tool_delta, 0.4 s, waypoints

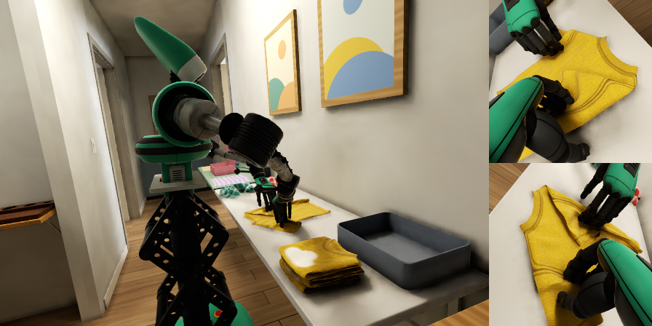R 105 392 886, 1 100 -1, -10 1 99, 21, tips 15 29 124, 21 65 125, 4 65 125, -13 60 121, -27 61 109. L 56 388 1074, -2 100 5, -42 -5 91, 61, tips 15 -8 125, 21 -85 125, 4 -84 125, -12 -86 122, -28 -88 109. Base. Camera 408, -1 16 99, 100 9 0

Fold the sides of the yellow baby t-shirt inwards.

R506511500500500505501t500500500i500501500m500500500r500500500l500500500 L496515501499499505501t500501500i500500500m500499501l500500500 B500500500
